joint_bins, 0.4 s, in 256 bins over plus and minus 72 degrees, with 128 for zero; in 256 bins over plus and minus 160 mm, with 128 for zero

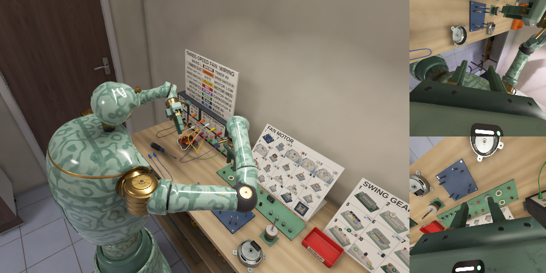R joints 93 42 -69 100 141 -137 -57, 497 -219 229, 0 0 -100, 24 97 0, 45. L joints 81 43 -55 115 141 -85 82, 401 45 304, -18 -76 -62, -14 -60 78, 47. Torso joints 306. Base. Camera -70 -702 932, 51 61 -60, 79 -62 4

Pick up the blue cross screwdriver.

128 128 128 128 128 128 128 104 128 128 128 128 128 128 128 108 128 122 153 127
